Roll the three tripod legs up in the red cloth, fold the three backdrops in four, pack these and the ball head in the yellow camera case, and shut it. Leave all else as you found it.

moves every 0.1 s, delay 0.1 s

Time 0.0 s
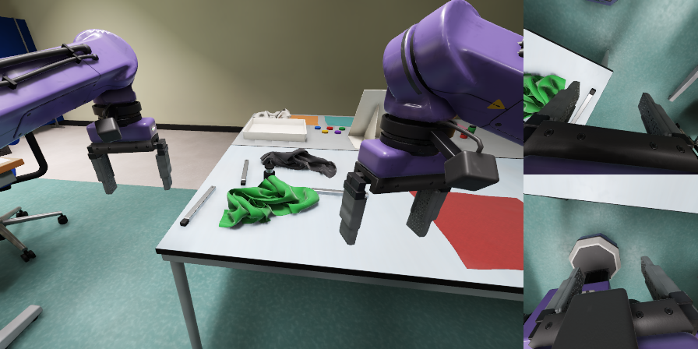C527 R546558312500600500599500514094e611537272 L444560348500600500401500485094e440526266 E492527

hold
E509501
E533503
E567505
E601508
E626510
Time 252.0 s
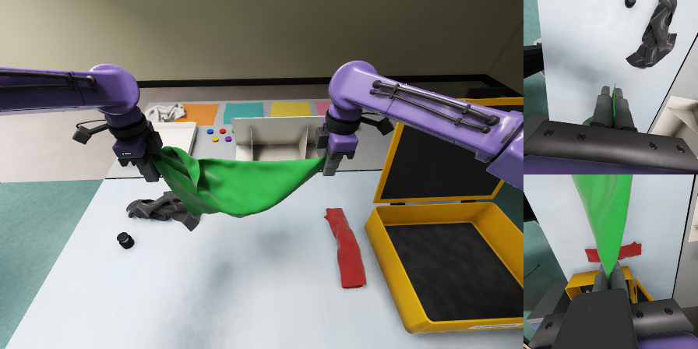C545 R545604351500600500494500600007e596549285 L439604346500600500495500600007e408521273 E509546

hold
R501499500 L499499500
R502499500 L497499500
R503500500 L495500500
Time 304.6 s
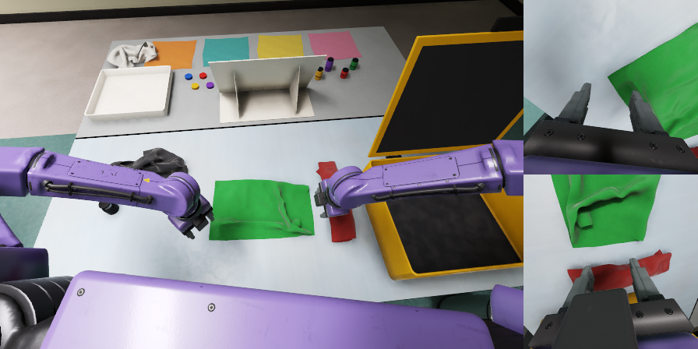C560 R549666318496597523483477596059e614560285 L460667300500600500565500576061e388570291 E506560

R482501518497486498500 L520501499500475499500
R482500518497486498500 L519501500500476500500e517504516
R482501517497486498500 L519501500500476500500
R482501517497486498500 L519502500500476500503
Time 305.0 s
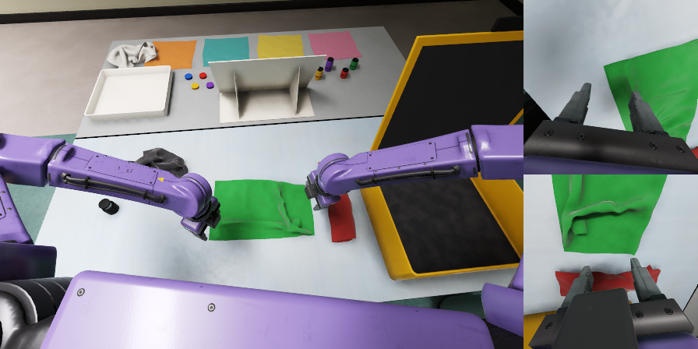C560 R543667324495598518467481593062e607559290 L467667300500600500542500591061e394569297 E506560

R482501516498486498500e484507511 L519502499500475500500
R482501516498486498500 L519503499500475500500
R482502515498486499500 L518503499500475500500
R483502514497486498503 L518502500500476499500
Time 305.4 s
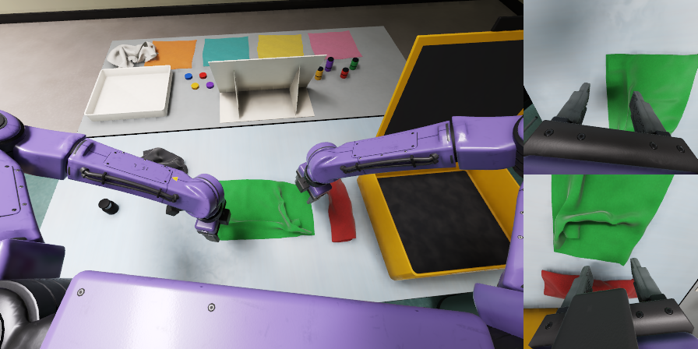C560 R537667330495599515453485587062e601560294 L473668300500600500515500599064e400570302 E506560

R483502514497486498500 L518503500500476499500e516505511
R483502513497486498500 L518503500500476500500e516505511
R483502513497486498500 L518504499500475500500e517506510
R483503513497486498500 L518503500500475500503e517504510
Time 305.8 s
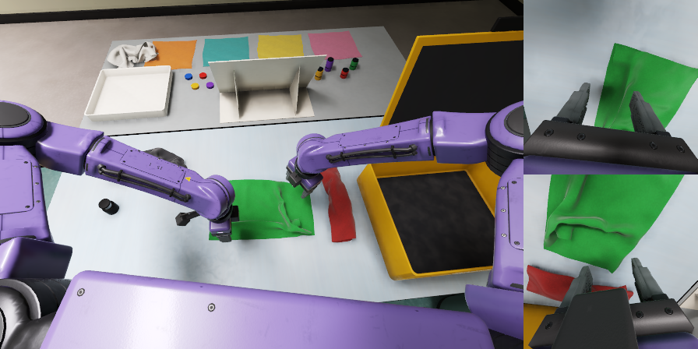C560 R532668334495599511439489579065e595563297 L479669300500600500488500599064e406572306 E506560

R484503512497486498500 L517504500500475500500e517504509
R483503512498486498503 L517504500500476500500e516506508
R483503511498486498500 L517504500500476500500
R483503511498486498500 L517505500500476500500
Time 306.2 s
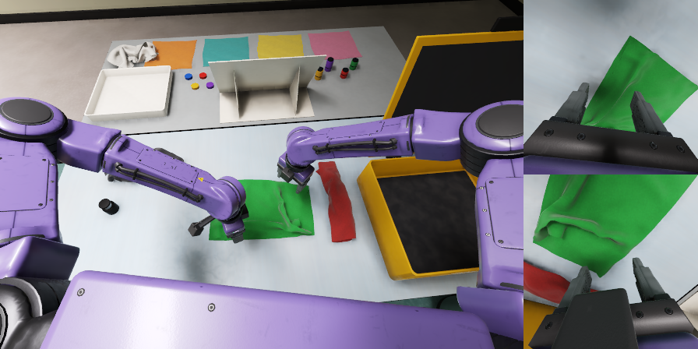C560 R526669338497600507427493568068e589567300 L484670300500600500460500592067e411573309 E506560

R484503510497486498500 L516505500500475499500
R485503510497486498500 L517505500501475499503
R485503509497486499500e484514504 L516505500501475500500
R485504509498486498500e484514503 L516506500500476500500
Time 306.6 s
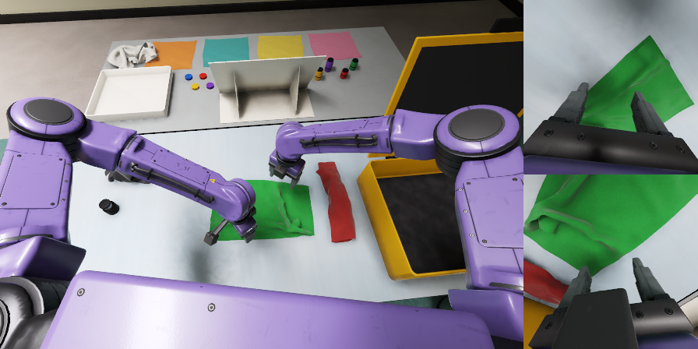C560 R521671342498600503417497556068e583571302 L490672300500600500436500577070e417575312 E506560

R485505508498485498500 L516506500500476500500
R484505508498485498500 L516506500500476500500
R484508508498484499500 L516508500500476500500e517509504
R484511507499484500500 L516511500500475500500e515512503
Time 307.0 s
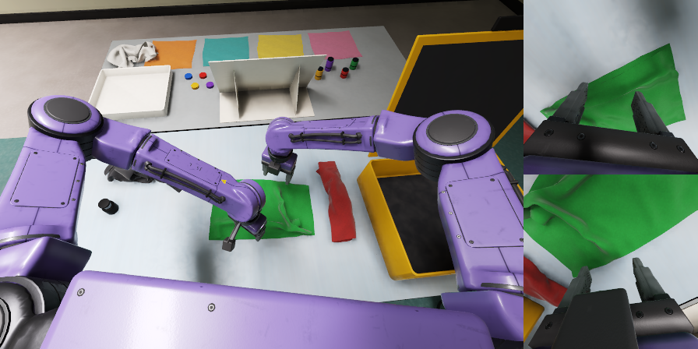C560 R516671344500600500409500541068e577574303 L495673300500600500418500557070e423576313 E506560

R485516507500483500500 L515515500500475499500
R486520507501483500500 L515518500500475499500
R485525506501482500500 L515521500500476499500
R485527505500483501500 L514522500500476500500
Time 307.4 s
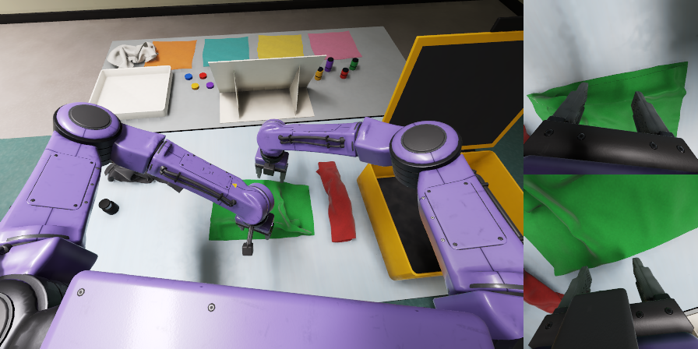C560 R511677347500600499403501523068e571580303 L500679300500600500405500532070e428581314 E506560

R486526505500484501500 L513521500500478500500
R488524504500486501500 L511519500500480500500e513516499
R491518503501489500500 L509515500500485500500e508513499
R494513501501493500500 L506510500500489499500e505512498
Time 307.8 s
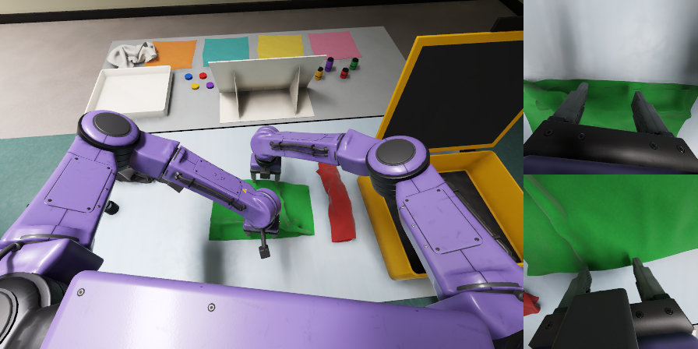C560 R507685348500600499400500505068e564588302 L504686300500600500400500507070e434585315 E506560

R497506501501496500500 L503505500
hold
hold
hold
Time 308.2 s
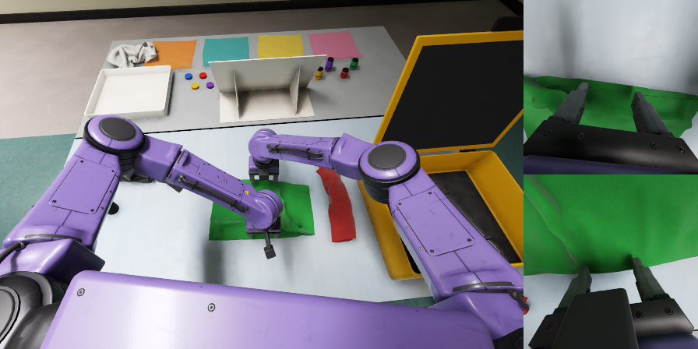C560 R506687349500600500400500500068e561591301 L505687300500600500400500500070e435588314 E506560

R499505498 L500504501
R499509497 L500509503
R499512495 L500513504
R499512495 L500513505
L500510504
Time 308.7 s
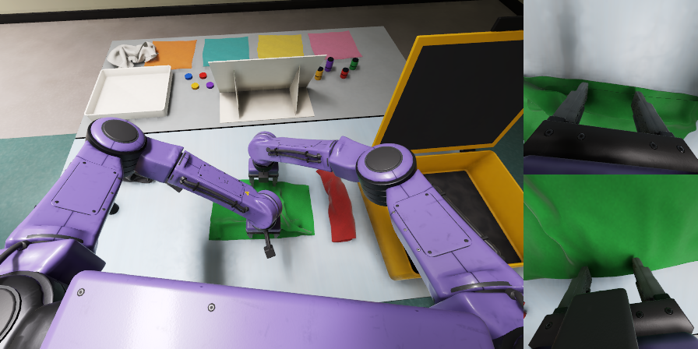C560 R505690348500600500400500500068e560592301 L505690301500600500400500500070e435589314 E506560

R500505498 L500505502
R500502499
hold
hold
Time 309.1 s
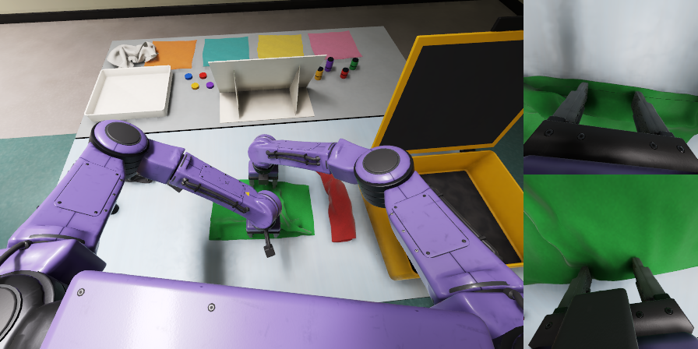C560 R505692347500600500400500500068e560593301 L505692302501600500400501500070e436591314 E506560

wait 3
R500501500 L500502500
R500502500 L500503500
R500504500 L500504500
R500504500 L500503500
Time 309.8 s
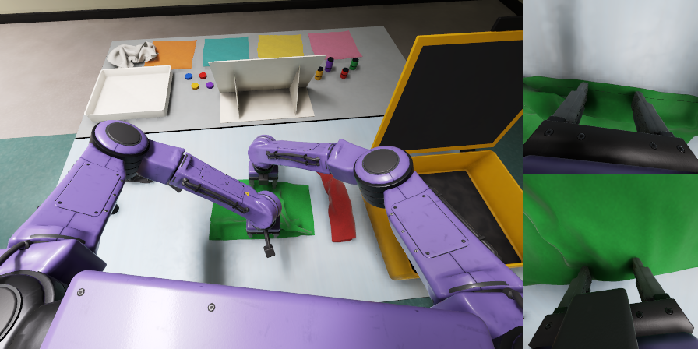C560 R505692347500600500400500500068e560593301 L505693302501600500400501500070e436591314 E506560

R500504500 L500503500
R500503500 L500503500
R500503500 L500504500
R500503500500500500495 L500504500500500500493
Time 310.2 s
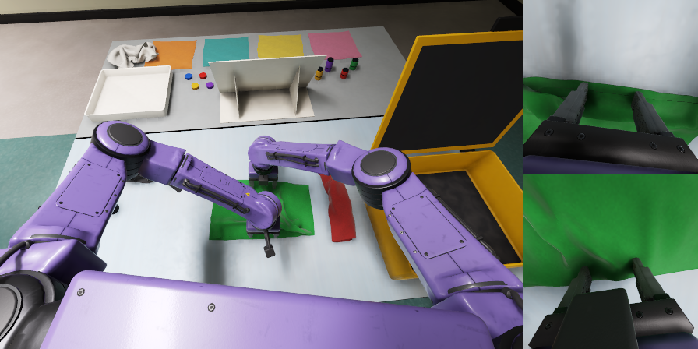C560 R505693347500600500400500500068e559594300 L505693302500600500400500500070e436591314 E506560

L500503500
hold
R501502500 L500502500500500500500
R501502500500500500494 L500503500500500500494
hold
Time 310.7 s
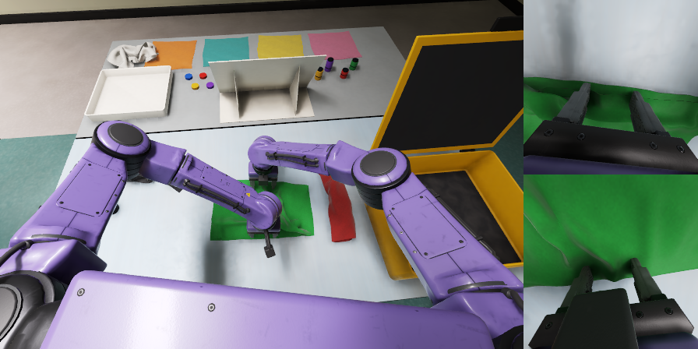C560 R505693347500600500400500500063e559594301 L505693302500600500400500500064e437591314 E506560

hold
R500503500 L500502500
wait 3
R501502500 L499503500
hold
hold
R500503500
L500502500
hold
L500503500
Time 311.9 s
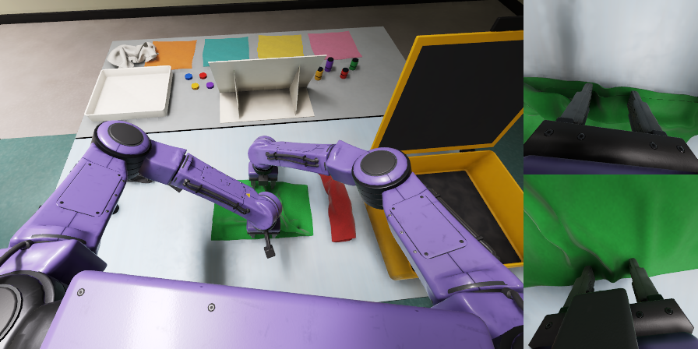C560 R505693347500600500400500500058e559594301 L505693302500600501400500500058e437591314 E506560

R501502500
hold
hold
R500503500
hold
L500502500
hold
hold
L500503500
R501502500
hold
R501503500
hold
hold
hold
L500502500
hold
L500503500
hold
hold
hold
hold
hold
L500502500
hold
L500503500
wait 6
L500502500
hold
L500503500
hold
R500502500500500500494 L500503500500500500494
hold
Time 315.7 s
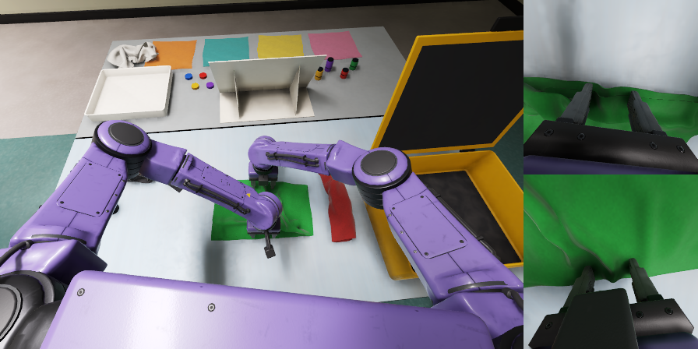C560 R505693347500600500400500500058e559594301 L505693302500600500400500500058e437591314 E506560

R500503500
R501503500499500500497 L499502500499500500497
hold
hold
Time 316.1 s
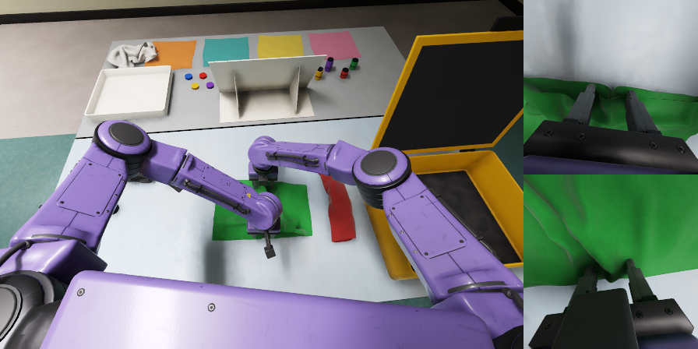C560 R505693347500600500400500500049e559594301 L505693302500600501400500500049e437591314 E506560

R500503500500500499496 L500503501500500500496
hold
hold
hold
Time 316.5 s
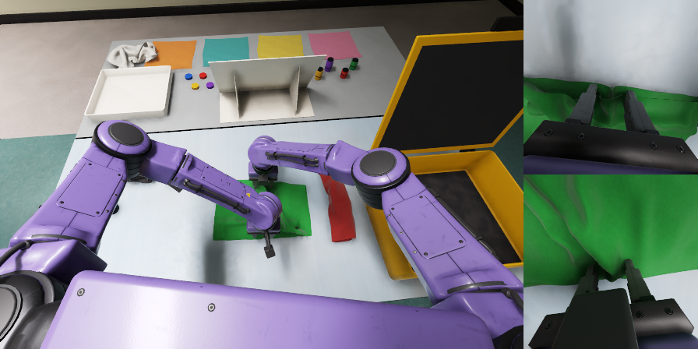C560 R505693347500600500400500500045e559594301 L505693302500600500400500501045e437591314 E506560

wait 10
L500502500
hold
hold
L500503501
hold
hold
hold
hold
hold
hold
hold
L500502500
hold
hold
L500503501
hold
hold
hold
hold
L500502500
hold
hold
L500503501
hold
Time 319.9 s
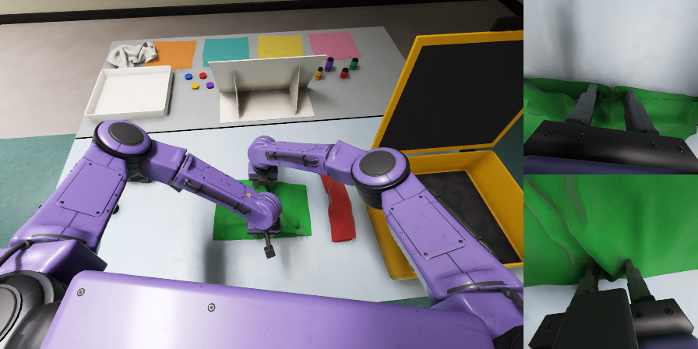C560 R505693347500600500400500500045e559594301 L505693302500600501400500501045e437591314 E506560

hold
hold
L500502500
hold
hold
L500503501
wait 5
L500502500
R501503500500500500494 L500502500500499500494
hold
R501503500500500500497 L500503501
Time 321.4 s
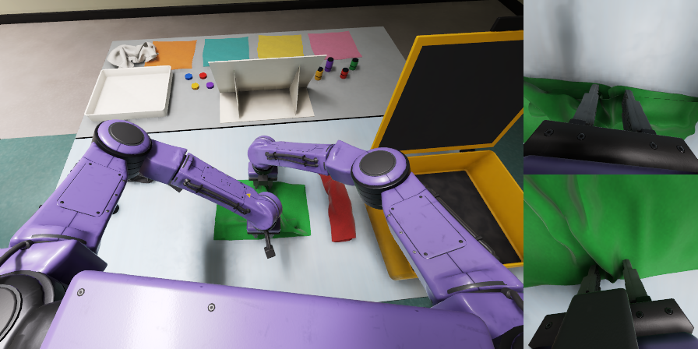C560 R505693347500600500400500500039e559594301 L505693302500600501400500500039e437591314 E506560

L500503501499500500497
hold
hold
R500503500500500500496 L499503501500500500496
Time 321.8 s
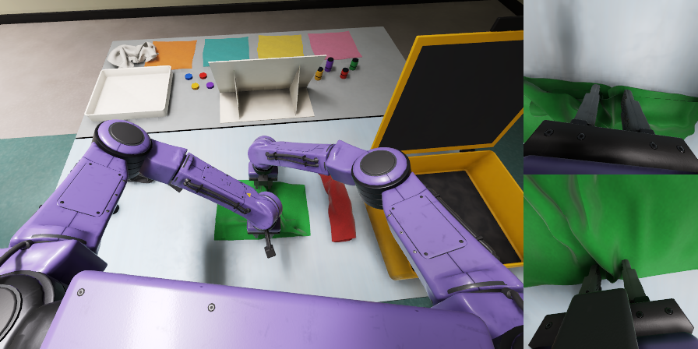C560 R505693347500600500400500500036e559594301 L505693302500600500400500500036e437591314 E506560

hold
L499502500500500500497
hold
R500503500499500500494 L500503501500500500496
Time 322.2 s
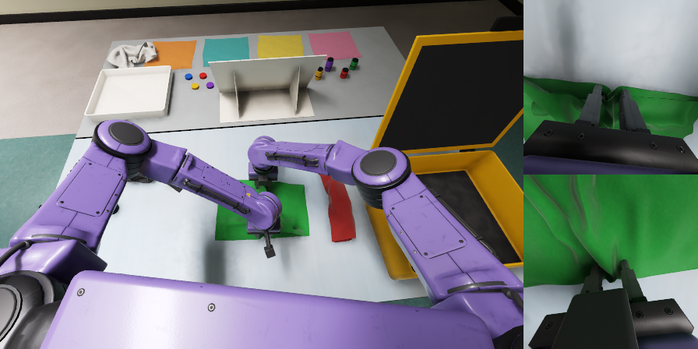C560 R505693347500600500400500500032e559594301 L505693302500600500400500500030e437591314 E506560

hold
R501503500499500500497
hold
R501503500500500500496 L500502501500500500493
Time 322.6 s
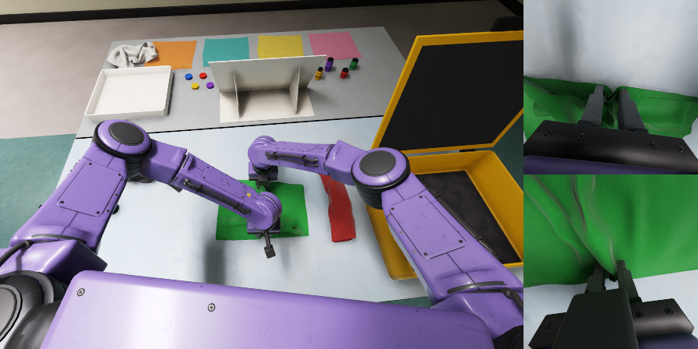C560 R505693347500600500400500500023e559594301 L505693302500600500400500500026e437591314 E506560

hold
R500503500500500500497
L500503500
R500503500500500500496 L500503500500500500494
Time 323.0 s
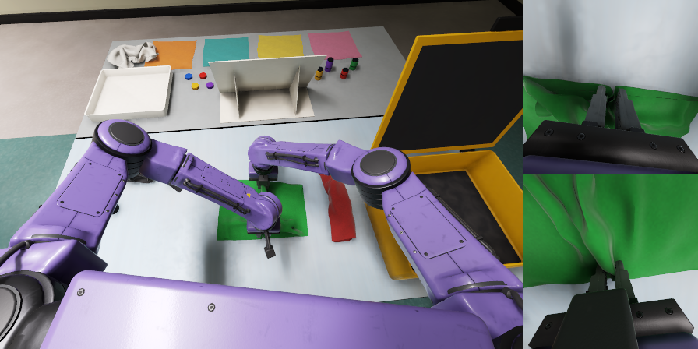C560 R505693347500600500400500500017e559594301 L505693302500600501400500500019e437590314 E506560

hold
L499502500499500500497
hold
R500503500499500500495 L499503501499500500497
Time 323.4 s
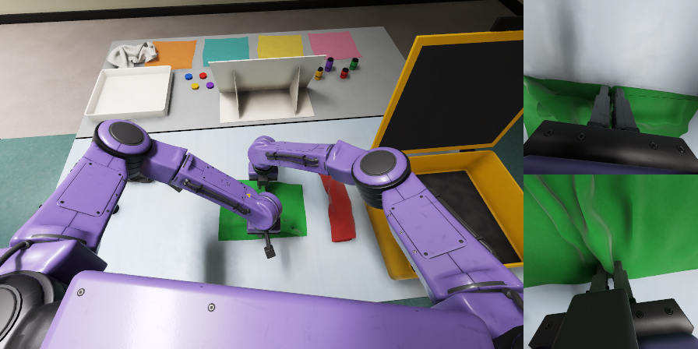C560 R505693347500600500400500500014e559594301 L505693302500600501400500500011e437590314 E506560

hold
hold
R500503500500500500500
R500503500500500500494 L500502501
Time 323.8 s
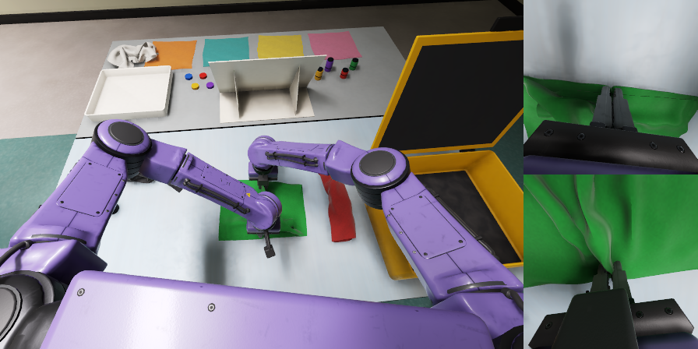C560 R505693347500600500400500500011e559594301 L505693302500600500400500500007e437590314 E506560

R500503500500500500494
L500503501
hold
hold
hold
hold
hold
L500502501
hold
hold
L500503501
hold
hold
hold
hold
hold
L500502501
hold
hold
L500503501
hold
hold
hold
hold
hold
L500502501
hold
hold
L500503501
hold
hold
hold
hold
hold
L500502501
hold
hold
L500503501
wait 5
L500502501
hold
hold
L500503501
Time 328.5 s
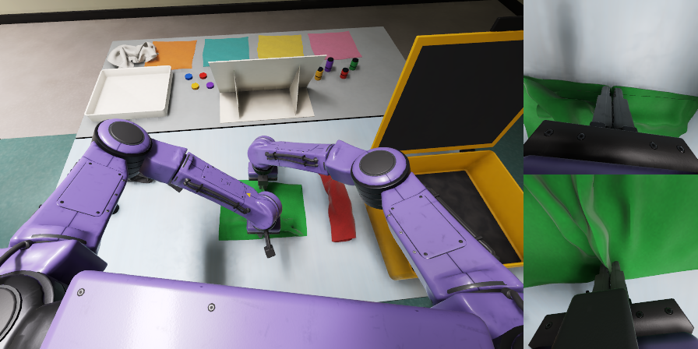C560 R505693347500600500400500500006e559594301 L505693302500600500400500500007e437590314 E506560

hold
hold
hold
hold
hold
L500502501
hold
hold
L500503501
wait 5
L500502501
R501502501 L500501501
R501499501 L500498500
R501494501 L500494500500500500495
R501488500 L500488500
R501483500 L500482500
R500480500 L500479499
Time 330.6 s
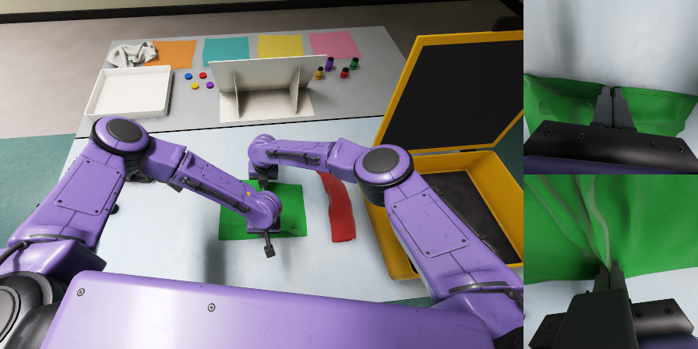C560 R505691347500600500400500500006e560593301 L505691302500600500400500500006e437589314 E506560

R500479500 L500479499e495488502
R500483500 L500483499
R500487500 L500488500
L500493500
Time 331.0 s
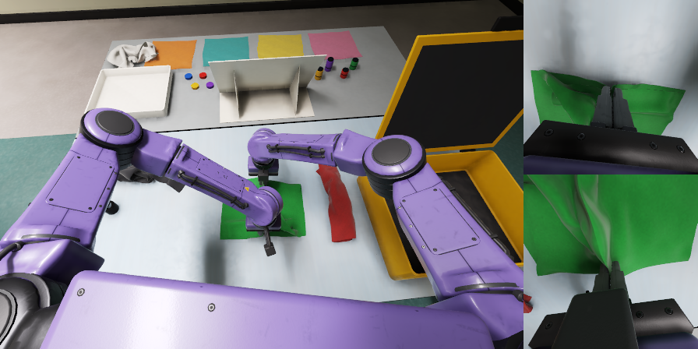C560 R505685347500600500400500501006e562588302 L505684302500600500400500500006e436585315 E506560

R500496500
hold
hold
hold
hold
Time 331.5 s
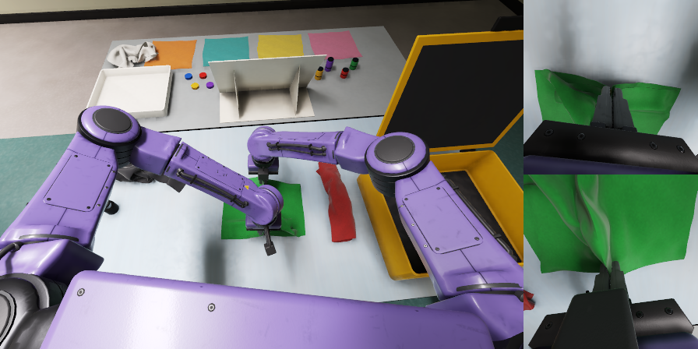C560 R505683347500600500400500500006e563586303 L505683302500600500400500500006e435583315 E506560

hold
hold
hold
hold
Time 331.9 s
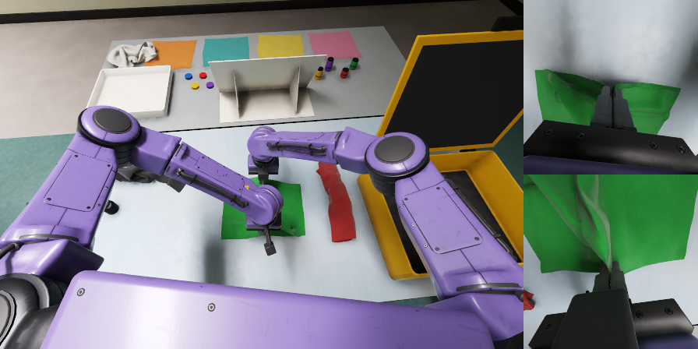C560 R505683347500600500400500500006e563586303 L505683302500600500400500500006e435583315 E506560

hold
hold
hold
hold
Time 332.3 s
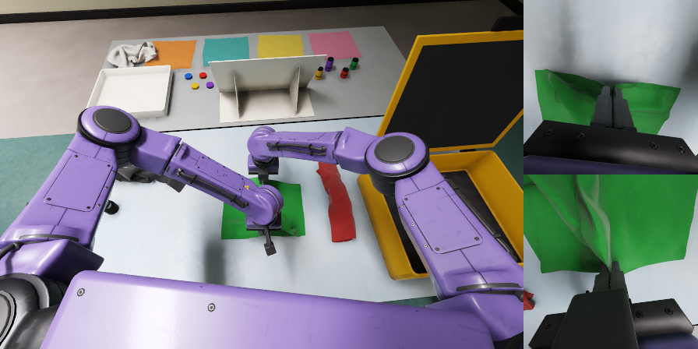C560 R505683347500600500400500500006e563586303 L505683302500600500400500500006e435583315 E506560

hold
hold
hold
hold
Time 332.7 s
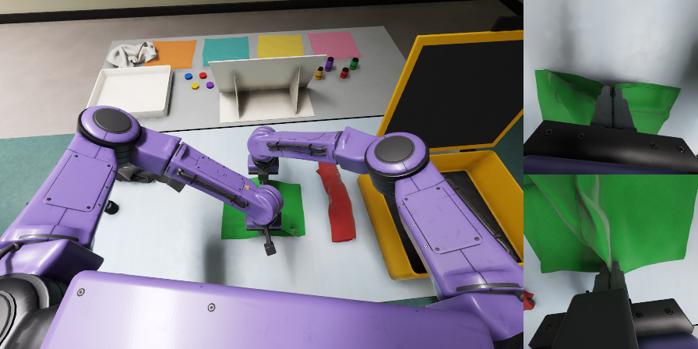C560 R505683347500600500400500500006e563586303 L505683302500600500400500500006e435583315 E506560

hold
hold
hold
hold
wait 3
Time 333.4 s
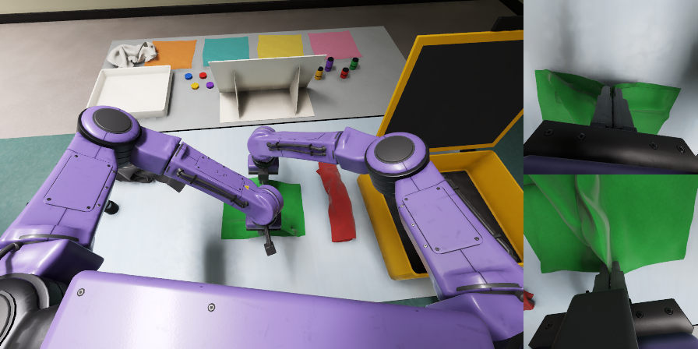C560 R505683347500600500400500500006e563586303 L505683302500600500400500500006e435583315 E506560

hold
hold
hold
hold
